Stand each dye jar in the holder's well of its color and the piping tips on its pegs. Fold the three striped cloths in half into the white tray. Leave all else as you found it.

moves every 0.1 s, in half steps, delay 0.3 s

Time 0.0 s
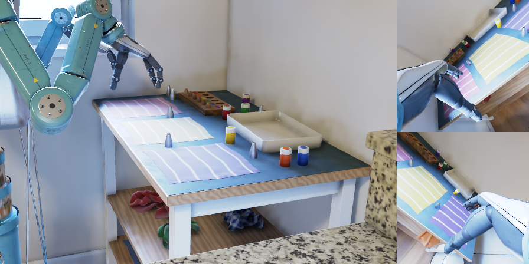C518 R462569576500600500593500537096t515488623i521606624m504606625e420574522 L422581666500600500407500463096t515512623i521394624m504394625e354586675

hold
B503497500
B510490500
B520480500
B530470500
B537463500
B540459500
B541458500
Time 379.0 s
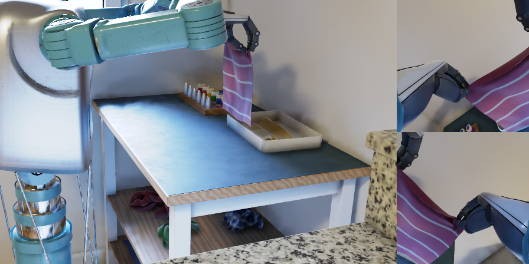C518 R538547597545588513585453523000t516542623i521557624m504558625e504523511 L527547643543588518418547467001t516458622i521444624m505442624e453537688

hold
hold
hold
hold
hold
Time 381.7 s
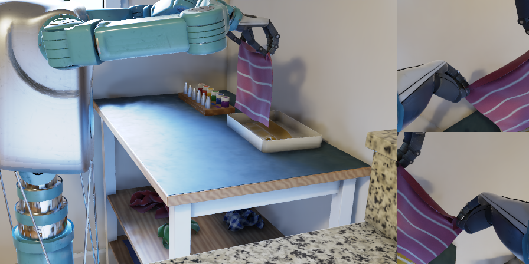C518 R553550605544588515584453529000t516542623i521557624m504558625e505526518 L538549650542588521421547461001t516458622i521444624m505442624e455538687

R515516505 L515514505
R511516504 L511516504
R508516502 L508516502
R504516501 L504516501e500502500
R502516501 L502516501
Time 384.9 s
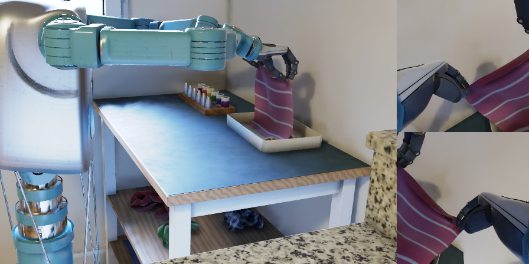C518 R569571611548586516581449528000t516542623i521557624m504558625e506538526 L554569656545586522422551462001t516458622i521444624m505442624e457549683

R519526506 L519526506
R519526508501500496500 L519524506501500496500
R519524506 L519524506501502496500
R519524506501500496500 L519524508
R519524506 L519526508501502496500
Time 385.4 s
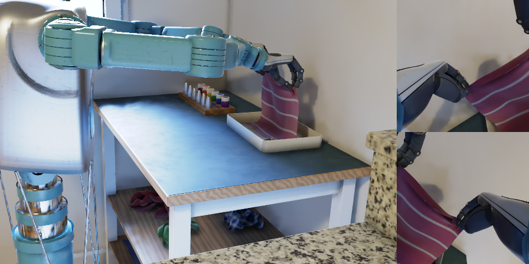C518 R574577613550585517580447528000t516542623i521557624m504558625e506543529 L560576658548585522423553464001t516458622i521443624m505442624e458551681

R519526506503500497500 L519526506
R519526506 L519526506503500497500
R519524506501500496500 L519524506503500497500
R521524506 L519524506501502496500
R519526506501500496500e495510522 L519524506
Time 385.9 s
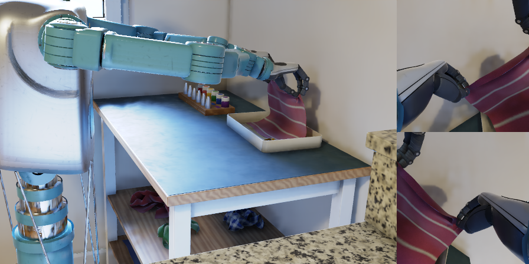C518 R580584615552583518579444527000t516542623i521557624m504558625e505548533 L565582660551583523424556465001t516458622i521443624m505442624e459555678

R519524506 L519526508501502498500
R519524506501498496500 L519524506501502496500
R519526506 L519524506
R519526508501500496500 L519526506501502496500
R517524505 L517524505
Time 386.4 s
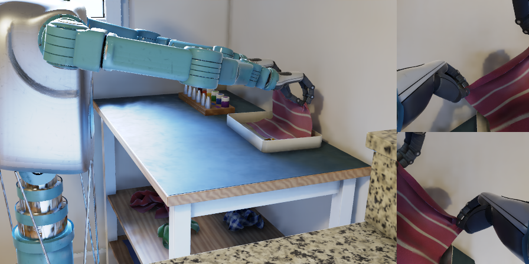C518 R585590616555582519577442527000t516542623i521557624m504558625e504551539 L570589661553582523425558467001t516458622i521443624m505442624e460558674

R506522502499500502500 L508522502499500502500
R496516499498500506500 L496518499498500506500
R489510496497500510500 L487512496498500508500
R485506495497500510500 L481508494495500509500
R483502493497500510500 L481504494495500511500e495490517
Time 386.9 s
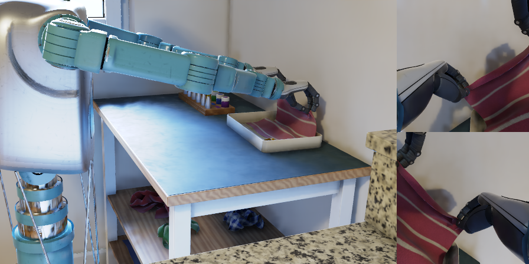C518 R588596617555581519577442527000t516542623i521557624m504558625e502555543 L574595662553581523425558468001t516458622i521443624m505442624e461560669

R483504493497500510500 L479504494495500511500e497488516
R483504495495500511500 L481504494496500511500
R480504496495500511500 L481506494496500511500
R481506494496500511500 L481506494496500511500
R481508492496500513500 L481508494495500511500
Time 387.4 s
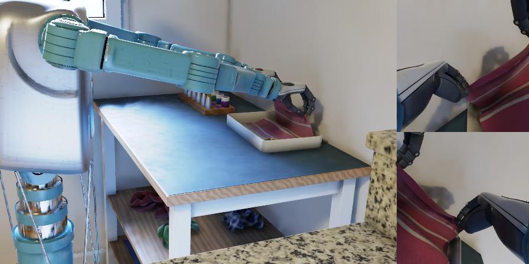C518 R584598616548586517581449529000t516542623i521557624m504558625e503553540 L568597661546586520421550466001t516458622i521444624m505442624e460558673

R481508494496500513500 L483508495495500511500
R483508495496500511500 L483510495495500511500
R485510495496500511500 L483510495495500511500
R487510494495500511500 L485510495495500511500
R487510496495500511500 L487510496497500510500
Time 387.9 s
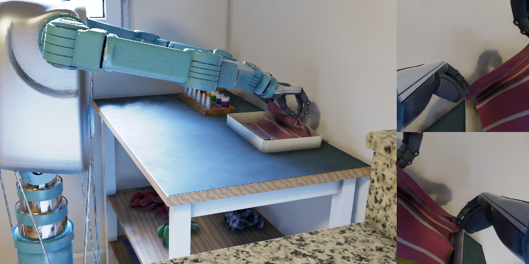C518 R578600614538591514586460530000t516542623i521557624m504558625e504551537 L563599659537591516416541464001t516458622i521444624m505442624e459558676

R489510496497500510500 L487512496497500510500
R489510496497500510500 L485512495496500511500
R489510496497500510500 L485512495495500511500
R489510496497500510500e503490503 L487512496495500511500
R490510497496500511500e501490503 L489514496495500511500
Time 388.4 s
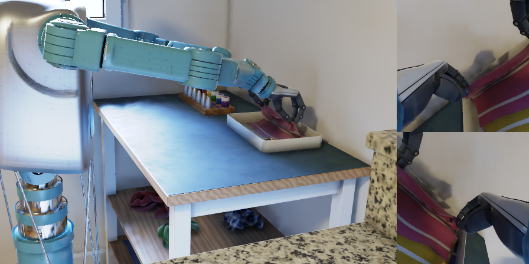C518 R575603613529595510590469532000t516542623i521557624m504558625e504551537 L559602658529595513413532463001t516458622i521444624m505442624e458558677

R490512497496500511500 L490512497495500509500
R490512497496500511500 L490512497497500510500
R490514497495500511500 L490514497496500511500
R492512498495500511500 L492514498495500511500
R494512498496500511500 L494514498495500509500
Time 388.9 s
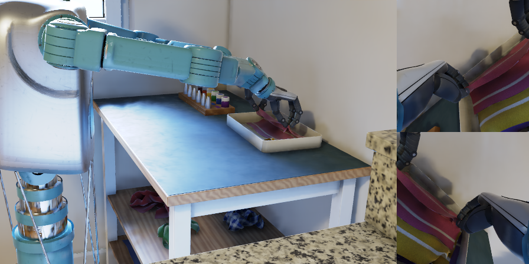C518 R572606612520598507592479532000t516542623i521557624m504557625e504549538 L555606656520598508410522462001t516458622i521444624m505442624e458558677

R494510498497500510500 L494512498497500510500
R497508497498500506500 L496508499498500508500
R499504497499500504500 L499504497
R500502500 L500504500499500502500
L500502500
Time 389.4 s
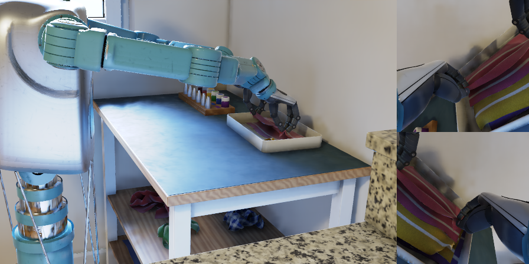C518 R569609611511599504594488533000t516542623i521557624m504557625e504550540 L553609656511599505409512461001t516458622i521444624m505442624e459559675

hold
hold
R500502500 L500502500
R502504501499500502500 L502504501499500502500
R502506501499500504500 L504506501497500503500
R504508501499500504500 L506506502497500503500
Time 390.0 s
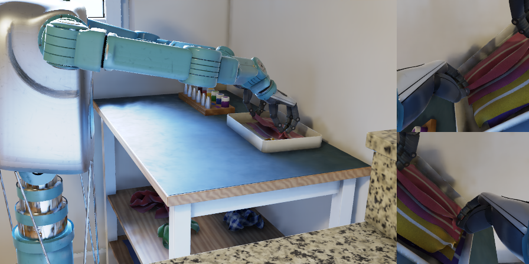C518 R569610611510599504594490533000t516542623i521557624m504557625e504550540 L553610656510599504409511461001t516458622i521444624m505442624e459559675

R504508501499500504500 L506506502499500504500
R504508501497500503500 L506506502499500504500
R502506501499500504500 L504504501499500504500
R502504501499500504500 L503504503
R502502501t500499500i499500500m500501500 L502502501499500502500t500502500i500499500m500498500
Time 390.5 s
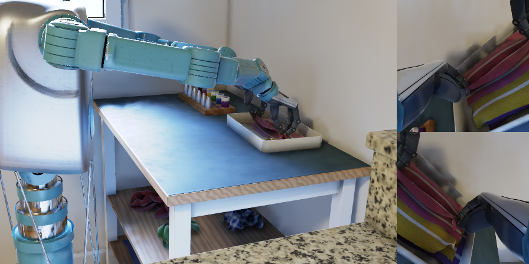C518 R570611611507600503594493533000t516542623i521557624m504557624e503551543 L554611656507600503408507461001t516458622i521444624m505442624e460558672

Rt499490501i500506501m500507500 Lt500510502i500493501m500493501
Rt499484502i500511502m500510501 Lt500515502i500489501m500490501
Rt499485502m500509501 Lt500514502i500490501
Rt500491501 Li500494501
Ri500502500
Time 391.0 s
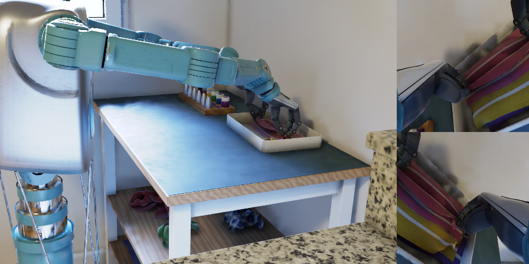C518 R570612612505600502594495533009t515537623i521560624m504561624e503551544 L554612656505600502408505461010t516464623i521440624m504438624e461558671

hold
hold
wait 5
R498494499 L500494500
R498486499501500498500 L498486499501502498500
R498474499501500496500 L498474499501502496500e497486516
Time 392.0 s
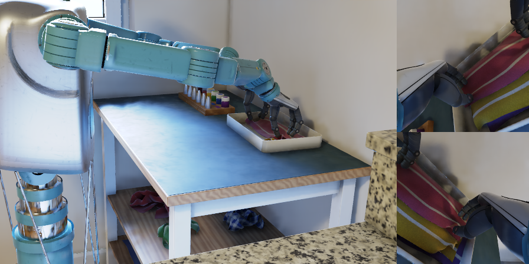C518 R570612612505600502594495533028t515525625i521568626m504568625e503551544 L554612656505600502408505461028t515475624i521431626m504432625e461558671

R494466498501500496500t500498500i500502500m500502500 L496468501501502496500t500502500i500499500m500498500e496482520
R488458492502500494500 L487460502501502496500
R481456486502502494500 L477456501502504494500t500502500i500498500m500498500
R473456479501502496500t500496500i500504500m500503500e509470450 L464454501504504495500t500504500i500496500m500497500
R466454473501502496500t500498500i500502500m500502500 L456456501503506497500t500503500i500497500
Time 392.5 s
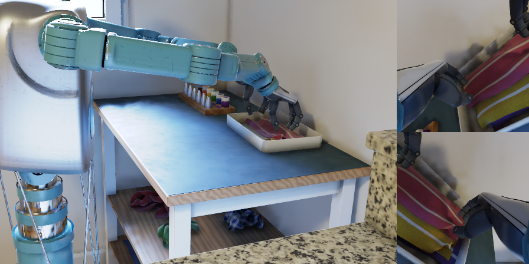C518 R569605611508600503594491533030t515524625i521570626m504570625e504548539 L553605656508600503408508462030t515476624i521431626m504430625e460555676

R463454470501502496500t500494500i500505500m500506500 L454456500501506496500t500505500i500495500m500495500
R461456469501500496500t500499500i500501500m500501500 L453456502501506496500t500502500i500498500m500498500
R466458473501500496500t500494500i500506500m501506500 L458458502501504496500t500505500i500495500m500495500
R472466477t500499500i500501500m501501500 L464464501501504498500t500502500i500498500m500498500
R480476483501502498500t500495500i500504500m500505500 L475476501501502498500t500504500i500496500m500496500
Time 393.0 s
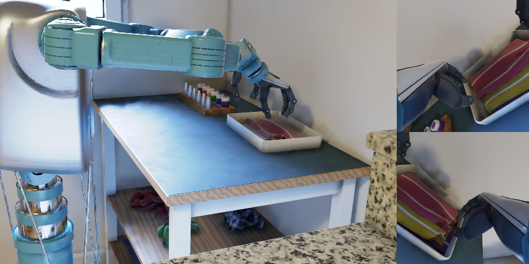C518 R561593604513599504594486532040t515519625i521574626m504575626e506541525 L543593657513599505407514467040t515481624i521425626m504425625e452552688

R486486491 L483486501500502500500t500503500
R493494496500500500500
hold
L500500500500500500500
hold
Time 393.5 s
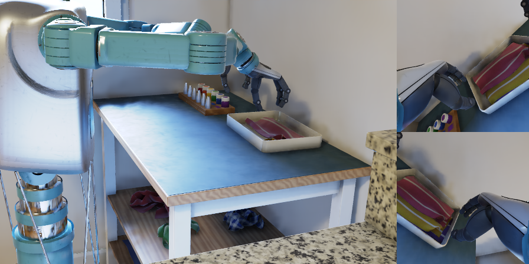C518 R556587600515599505594484531049t515515625i521578626m504580626e506538519 L536587657515599505406516469049t515485624i521421626m504421625e449551693

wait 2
R497498497i500501500 L497498501t500501500i500499500m500499500
R494496492t501498500i500502500m500501500 L491496503t500502500i500498500m500498500
R486492483501500498500t501497500i500503500m500502500 L480494504501500498500t500503500i500497500m500497500
R480490475t500498500e497488470 L469492505e479492521
R473488466501500498500t500496500i500505500m500504500 L460488507501500498500t500504500i500496500m500496500
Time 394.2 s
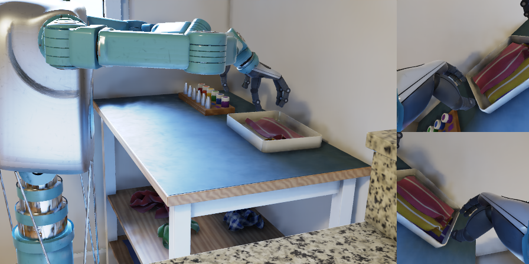C518 R555587600515599505594484531050t515514625i521579626m504580626e506538518 L536587657515599505406516469050t515486624i521421626m504420625e448550693

R468486461501500498500t500498500i500502500m500502500 L453484509501500496500t500502500i500498500m500498500
R465484458501502498500t500494500i500506500m500506500 L451484510t500506500i500494500m500494500
R465482456501502496500t500497500i500502500m500503500 L451484510501502498500t500502500i500498500m500498500
R465484456t500493500i500507500m500507500 L449484509501502498500t500507500i500493500m500493500
R465484456501500498500t500497500i500503500m500503500 L449484509501500498500t500503500i500498500m500498500
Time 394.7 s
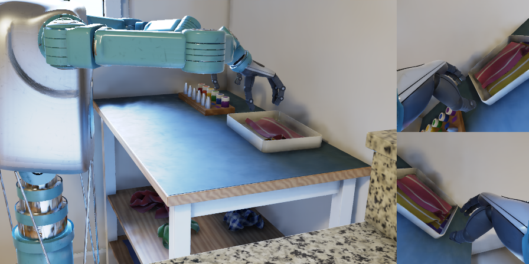C518 R549584592517598505593482531058t515510625i521584626m504584626e504536508 L526584659518598506407519470059t515490624i521416626m504416625e441549700

R467484458501500498500t500493500i500507500m500507500 L449484509501500498500t500508500i500493500m500493500
R467484458501500498500t500496500i500503500m500503500e482488457 L451484510501502498500t501503500i500498500m500498500
R467484456501502498500t500493500i500507500m500507500e480486456 L451484510501502498500t501507500i500493500m500493500
R465484456501502498500t500496500i500504500m500504500 L449484509501500498500t500503500i500497500m500497500
R465484458t500493500i500506500m500507500 L449484509501500498500t500507500i500493500m500492500
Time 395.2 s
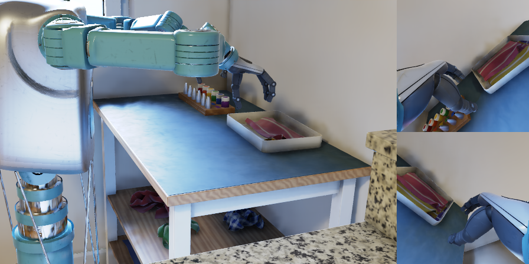C518 R540580580520598507593479530075t515502625i521592626m504592626e500534495 L513580661520598506407521471075t515498624i521408626m504408625e431548707

R465484458501500498500t500496500m500504500 L451484510503500499500t500503500i500497500m500497500e461484519
R467484458501500496500t500494499i500505499m500506500 L451484510503500499500t500507499i500494499m500493500e461482517
R467484458 L451486508501500498500t500503500i500497500m500497500
R471486464499502497500t500496499i500505499m501505500 L458486508501502498500t500506499i500495499m500494500
R475488471i500503499 L467488506501502498500t500501500i499499500m500498500
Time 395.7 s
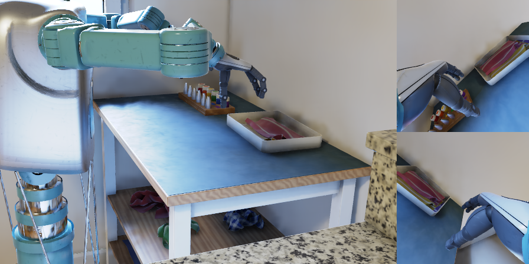C518 R531575569523597508593476529092t515493625i521600626m504600626e493533483 L500575664523597507407524471090t515505625i522401626m504401625e420545712

R483494480t500497499i500502499m500503499 L475492505t500503499i500497499m500496500
R491498487500500500500 L484496504i500498499m500498500
R498498493i500503499
hold
hold
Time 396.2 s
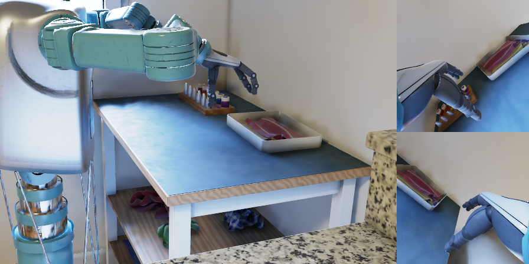C518 R525572561525597507592474528096t515488623i521602625m504606625e488533477 L491572666525597507407526472096t515511623i521395625m504395625e412543714

hold
hold
hold
hold
hold
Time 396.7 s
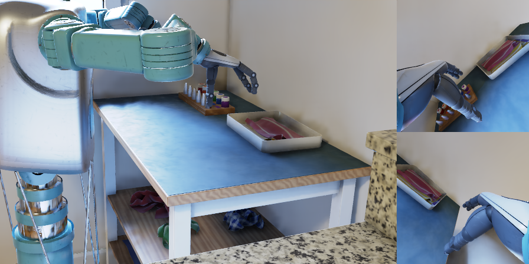C518 R524572561525597507592474528096t515487623i521605625m504606625e488533476 L490572666524597507407526472096t515512623i521394624m504394625e412543714

hold
hold
hold
hold
hold
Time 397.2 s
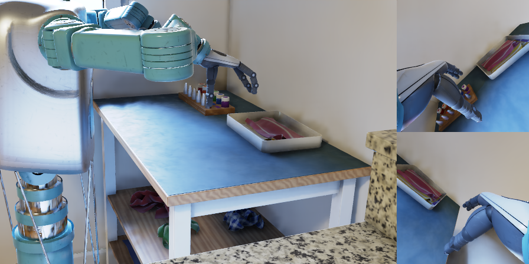C518 R524572561525597507592474528096t515487623i521605625m504606625e488533476 L490572666524597507407526472096t515512623i521394624m504394625e412543714

done
